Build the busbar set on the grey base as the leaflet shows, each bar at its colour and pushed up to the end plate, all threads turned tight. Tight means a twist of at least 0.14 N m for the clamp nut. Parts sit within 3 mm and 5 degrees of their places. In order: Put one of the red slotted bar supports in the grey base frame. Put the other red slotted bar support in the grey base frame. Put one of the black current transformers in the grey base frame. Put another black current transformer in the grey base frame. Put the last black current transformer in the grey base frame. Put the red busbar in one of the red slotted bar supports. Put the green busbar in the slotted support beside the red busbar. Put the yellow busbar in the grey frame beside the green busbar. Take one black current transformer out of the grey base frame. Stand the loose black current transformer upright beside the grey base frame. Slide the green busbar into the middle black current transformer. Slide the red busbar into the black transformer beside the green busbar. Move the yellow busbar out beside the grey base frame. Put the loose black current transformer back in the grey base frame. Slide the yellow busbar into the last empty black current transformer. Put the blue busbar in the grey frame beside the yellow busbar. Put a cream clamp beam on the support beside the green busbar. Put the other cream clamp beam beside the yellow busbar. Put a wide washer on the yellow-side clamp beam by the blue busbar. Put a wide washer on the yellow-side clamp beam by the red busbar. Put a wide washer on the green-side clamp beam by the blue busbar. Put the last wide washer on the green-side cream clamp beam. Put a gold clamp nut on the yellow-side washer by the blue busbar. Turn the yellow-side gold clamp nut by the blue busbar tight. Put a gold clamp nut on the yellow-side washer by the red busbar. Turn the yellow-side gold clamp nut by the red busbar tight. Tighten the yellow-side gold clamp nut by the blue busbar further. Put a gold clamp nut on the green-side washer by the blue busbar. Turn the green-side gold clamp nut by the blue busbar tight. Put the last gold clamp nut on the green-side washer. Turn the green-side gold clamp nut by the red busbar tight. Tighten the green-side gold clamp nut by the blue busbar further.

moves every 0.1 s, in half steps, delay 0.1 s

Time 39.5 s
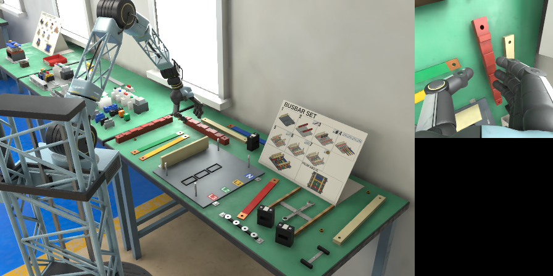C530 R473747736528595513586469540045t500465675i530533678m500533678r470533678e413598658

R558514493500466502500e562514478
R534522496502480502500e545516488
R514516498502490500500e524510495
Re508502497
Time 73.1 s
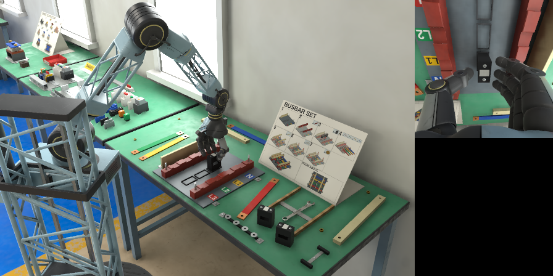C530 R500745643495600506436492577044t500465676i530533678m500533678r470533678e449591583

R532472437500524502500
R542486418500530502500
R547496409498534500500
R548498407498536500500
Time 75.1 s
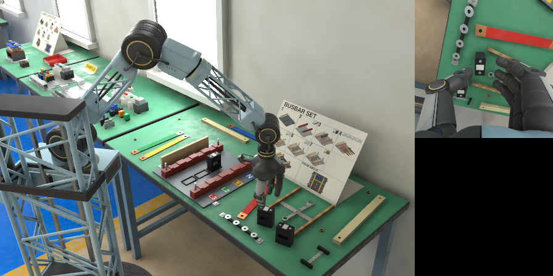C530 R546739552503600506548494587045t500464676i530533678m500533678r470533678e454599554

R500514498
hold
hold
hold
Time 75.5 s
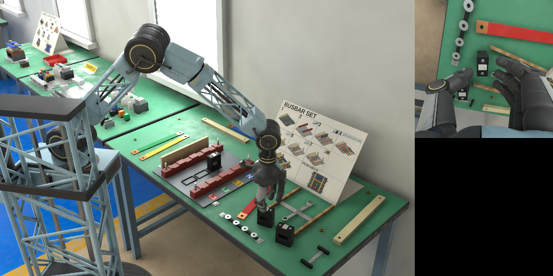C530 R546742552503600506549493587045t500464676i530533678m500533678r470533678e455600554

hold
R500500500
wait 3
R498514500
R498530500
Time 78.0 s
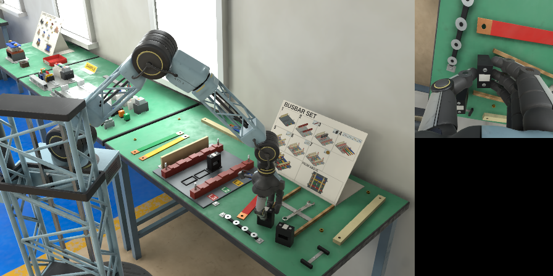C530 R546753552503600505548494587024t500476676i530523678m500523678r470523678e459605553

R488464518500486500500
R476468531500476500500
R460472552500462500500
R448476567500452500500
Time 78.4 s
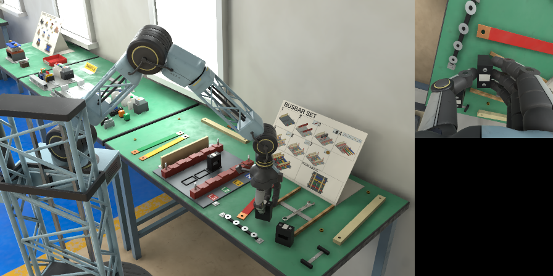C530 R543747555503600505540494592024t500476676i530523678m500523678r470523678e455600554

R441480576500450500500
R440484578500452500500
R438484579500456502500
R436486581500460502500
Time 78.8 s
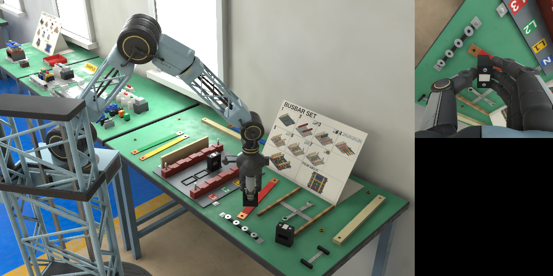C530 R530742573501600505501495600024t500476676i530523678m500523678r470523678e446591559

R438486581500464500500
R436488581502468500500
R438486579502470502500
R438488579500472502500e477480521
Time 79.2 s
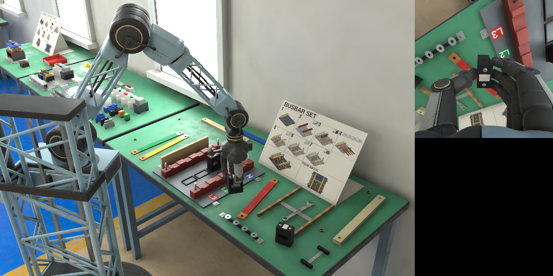C530 R518740589500600505477495597024t500476676i530523678m500523678r470523678e441587564

R438488581500474502500
R440488580500476502500
R440490582500476500500
R440492584502476500500
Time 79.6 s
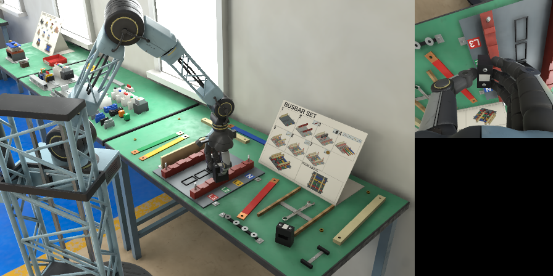C530 R505738606498600505458495591024t500476676i530523678m500523678r470523678e436582570

R440496582502476502500
R444502580500476502500
R451512573500478500500
R459522560500482500500
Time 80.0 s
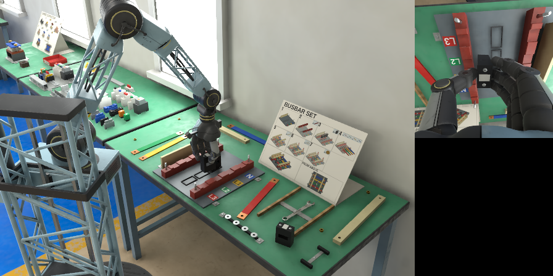C530 R491738626498600504441495580024t500476676i530523678m500523678r470523678e434580579

R474532534502490502500
R492532513502496502500
R498520502
hold
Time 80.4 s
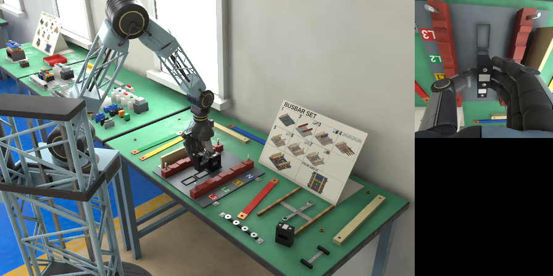C530 R486744632497600505436494576024t500476676i530523678m500523678r470523678e438582582

hold
hold
hold
hold
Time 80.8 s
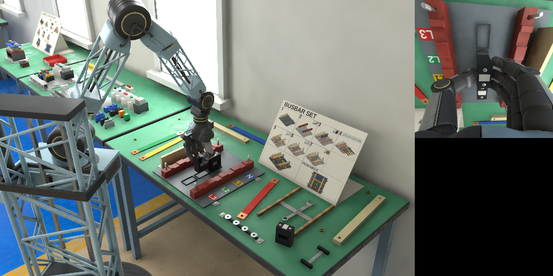C530 R486745633497600505436494576024t500476676i530523678m500523678r470523678e438583582

hold
R502508498
R502516498500498502500
R502518498
R502514498
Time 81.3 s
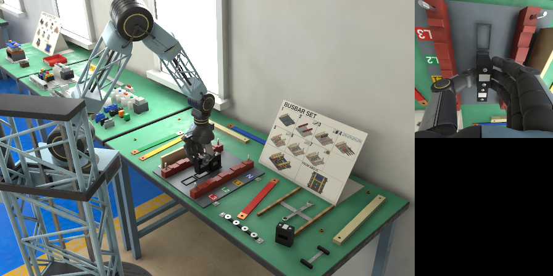C530 R487748632496600505435493576024t500476676i530523678m500523678r470523678e441585582

R500508498
R498506500
R498508500
R500508500
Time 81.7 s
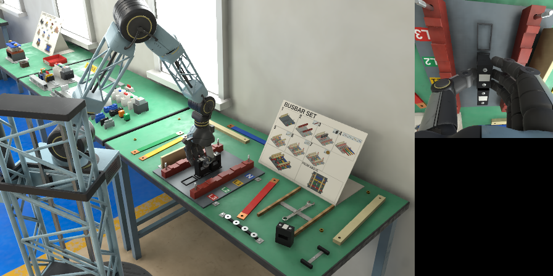C530 R486750632496600505435494576024t500476676i530523678m500523678r470523678e443586583

R500508500
R500506500
R500504500
hold
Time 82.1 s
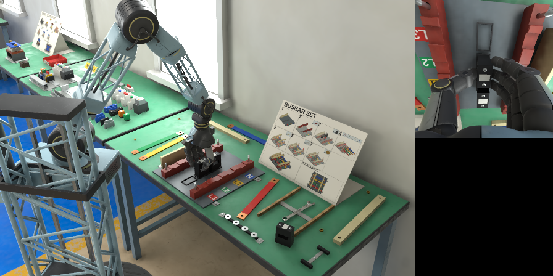C530 R487751632496600505435493576024t500476675i530523678m500523678r470523678e444586583

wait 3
Rt500510497i500495499m500494498r500494499
R500498500t500501500i500499500m500499500r500499500
Rt500499500i500501500m500501500r500501500
R500498500
R500496500t500500499i500501500m500501500r500501500
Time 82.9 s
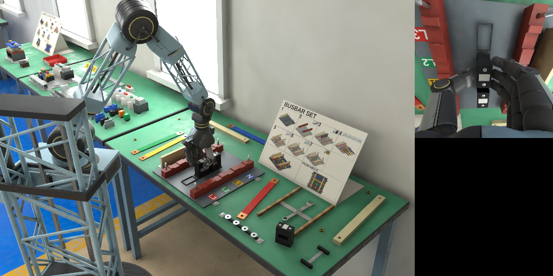C530 R487751632496600505435494576028t500474676i530525678m500525678r470524678e444586583

R500492500t500499500i500501500m500501500r500501500
R500474500t500495500i500505500m500505500r500505500
R500456498t500498500i500502500m500501500r500502500
R507444489500502500500t500496500i500504500m500504500r500504500
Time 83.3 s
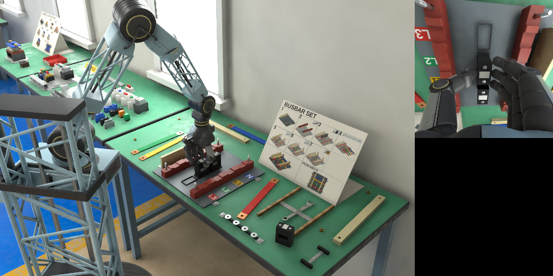C530 R487747632496600505435494576033t500471676i530527678m500528678r470527678e442585582

R517446476500508500500t500494500i500506500m500506500r500506500
R534464453500518500500i500505500
R548482431500526500500
R558494418500528502500e507508459
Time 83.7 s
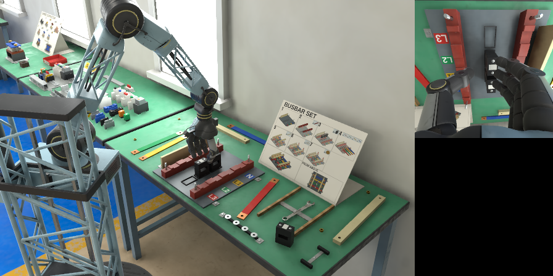C530 R492738625497600505442494581044t500466676i530533678m500533679r470533678e434580578

R561498413500530500500e513512458
R563500411500532500500t500499500
R561500413500532500500
R561500411498530500500
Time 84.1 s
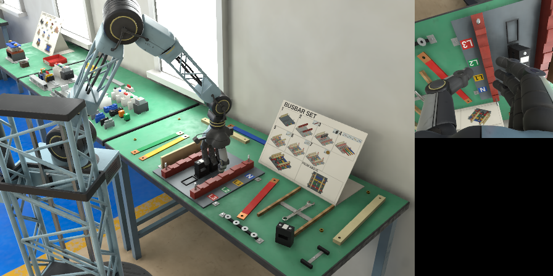C530 R505737606497600507462493592046t500465676i530533678m500534679r470533678e436582569

R561498411498530498500
R561498413498530498500
R561500411498532500500
R561500413500532500500e521518489
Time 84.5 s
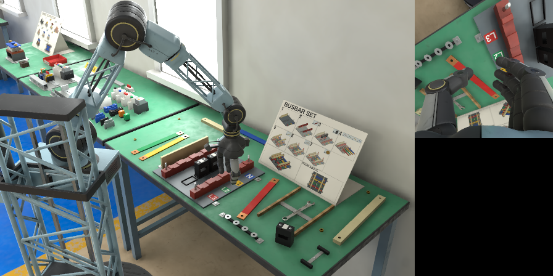C530 R518737587499600506484494599046t500464676i530533678m500534679r470533678e439585563

R561500413500530498500e523518493
R561498413498530498500
R561500411498532498500
R561500413498532498500
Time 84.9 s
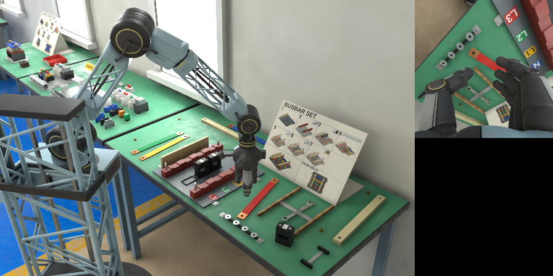C530 R533737565500600506511494599046t500464676i530533678m500534679r470534678e446591558

R561498413500530500500
R561498413500530500500
R561502409498532500500e535532491
R561500413498530498500e536534497
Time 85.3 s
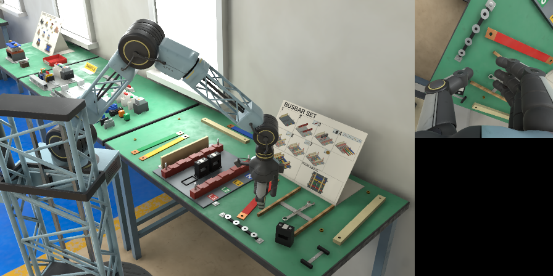C530 R544737548501600507531493595046t500464676i530533678m500534679r470534678e451596553

R562498417498530498500
R554504420500528498500
R546512432500524498500
R529524458498516498500
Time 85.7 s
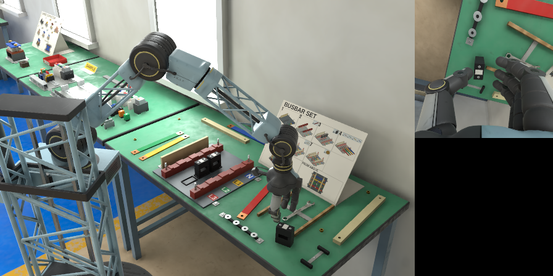C530 R556737531503600506550494586046t500464676i530533678m500534679r470534678e459605551

R514530482
R502522498
hold
hold
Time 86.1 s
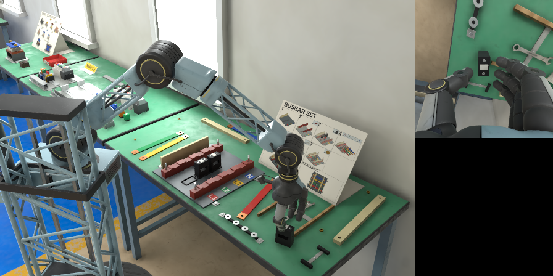C530 R559742527503600505554494584046t500464676i530533678m500534679r470534678e463610548

hold
hold
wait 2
R500514500
R500530502502500500500
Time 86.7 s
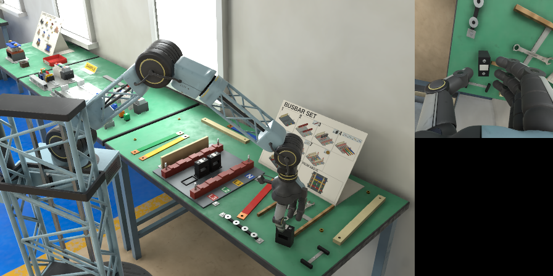C530 R559742527503600505554494584046t500464676i530533678m500534679r470534678e463610549

R498540502
R498538502t500502500i500498500m500497500r500498500
R498532502t500506500i500494500m500494500r500494500
R498526502t500509500i500491500m500491500r500491500
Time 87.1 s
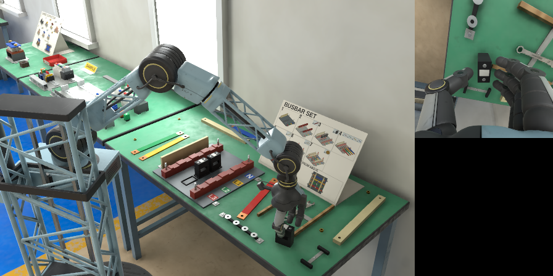C530 R559749527503600505554494584045t500465676i530533678m500533679r470533678e465614547

R500514500t500511500i500489500m500494500r500489500
Rt500505500i500495500m500494500r500494500
R500498500t500505500i500496500m500494500r500495500
Rt500508497i500496498m500495498r500496498
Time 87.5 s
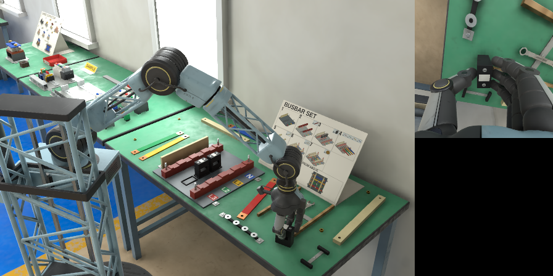C530 R559753527503600505554494584028t500473676i530524679m500524679r470524679e467615547

Rt500517494i500491497m500492497r500491497
Rt500520491i500490496m500491496r500490496
Rt500519493
Rt500519493i500489497m500490497r500489497
Rt500520492m500489496r500488496
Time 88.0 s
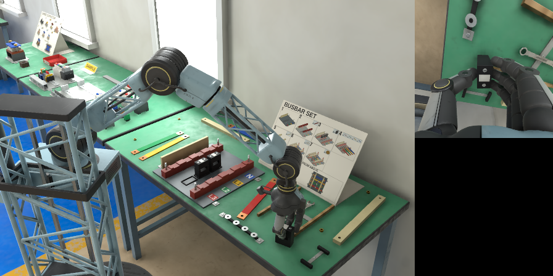C530 R559753527503600505554494584024t500475675i530523678m500523678r470523678e467615547

Rt500521492i500488496m500489497
hold
hold
R498482500
R495466505500498500500
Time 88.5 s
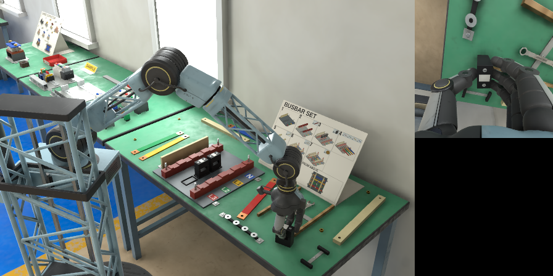C530 R559753527503600505554494584024t500475675i530522678m500523678r470523678e467615547

R484464518500492500500
R468474534500486500500t500520493
R450480553500482500500
R438482567500480500500
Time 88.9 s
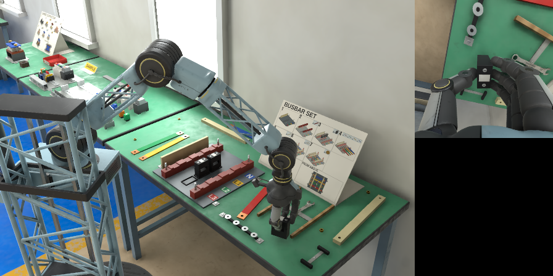C530 R553746534503600506547493588024t500475676i530522678m500523678r470522678e461607550

R431484576500482502500
R431486578500488502500t500519493i500489497m500490497r500489497
R429484578
R429482578502496502500
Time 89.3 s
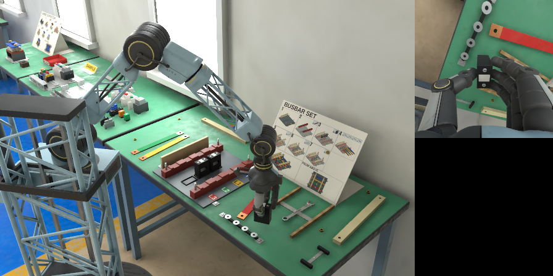C530 R538743551503600506538494592024t500475676i530522678m500523678r470522678e452596558

R429484578502496502500
R431486578500496502500
R430484580500494502500t500517494i500490497m500491498r500490497
R429484578500490500500
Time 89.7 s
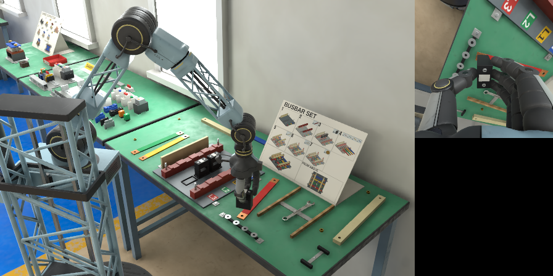C530 R525741566502600506536494593024t500475676i530522678m500523678r470522678e445589564

R427486576500484500500m500491497
R427488576500478502500r500491497
R429490578500472502500t500516494i500491497
R429492576502466502500
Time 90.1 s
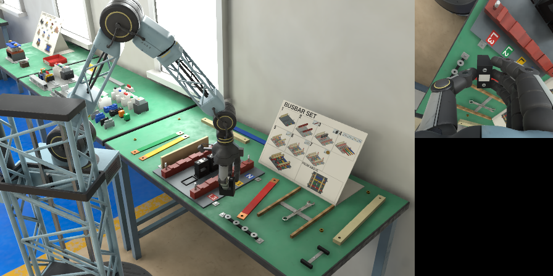C530 R510738583502600506523494597024t500475676i530522678m500523678r470523678e435582571

R427492576502460502500
R427492576500454502500
R427496576500448502500e473486512
R427498576502444502500
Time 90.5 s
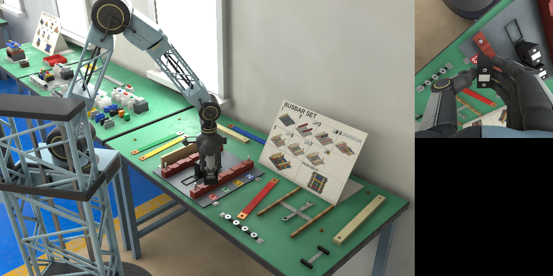C530 R492737601499600506486494599024t500475676i530522678m500523678r470523678e426576577

R427502574502442502500
R429506574500440500500
R436514567500446500500
R448522553502456502500
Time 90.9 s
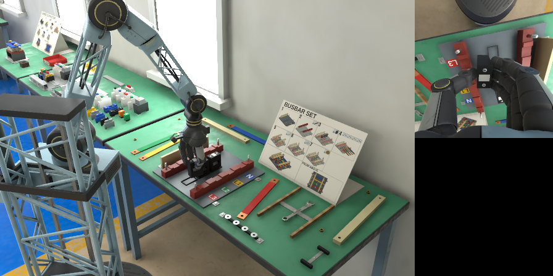C530 R479738615497600505450494586024t500475676i530522678m500523678r470523678e423575580

R470530530502474502500
R487532512
R496520502500498500500
hold
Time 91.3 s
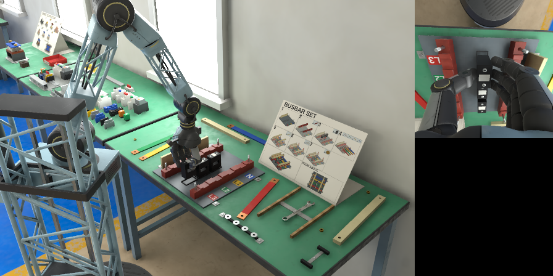C530 R473745621496600505437493577024t500475676i530522678m500523678r470523678e427577583

hold
hold
hold
hold
hold
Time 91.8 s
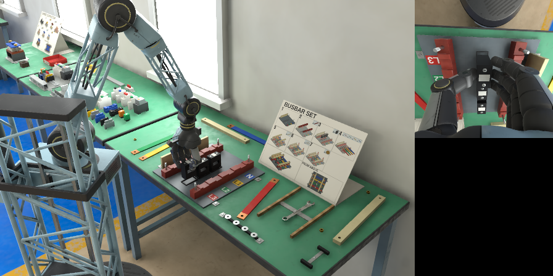C530 R473745621496600505436494577024t500475676i530522678m500523678r470523678e427577583

R500506500
R500514498502498500500
R500516498
R500512498
R498510500
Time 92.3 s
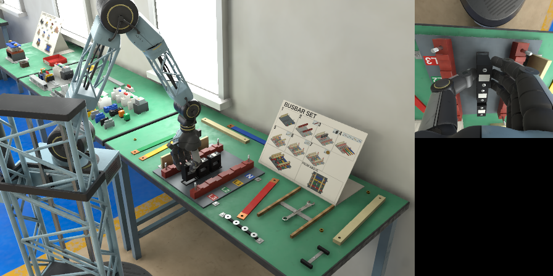C530 R473748621496600506435493576024t500475676i530522678m500523678r470523678e430578583

R500508500
R500508500
R500506500
R500506500
